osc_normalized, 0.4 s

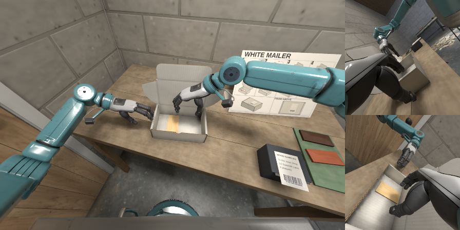R 487 -62 133, 1 3 -100, 23 97 3, 65, tips 15 7 125, 21 86 126, 4 86 126. L 474 130 90, -1 -47 -88, 2 88 -47, 72, tips 15 -3 125, 21 -90 126, 4 -90 126. Base. Head 0 52. Camera 158 0 520, 62 0 -78, 0 -100 0

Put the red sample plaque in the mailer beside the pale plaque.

[-0.153, -0.581, 0.008, 0.003, 0.001, -0.392, -0.35, 0.000, 0.000, 0.000, 0.000, 0.000, 0.000, 0.000, 0.000, 0.000, 0.000, 0.000, 0.000, 0.000, 0.000, 0.000, -0.50, 0.000, 0.000, 0.000, 0.000, 0.000, 0.000, 0.000, 0.000, 0.000, 0.000, 0.000, 0.000, 0.000, 0.000]
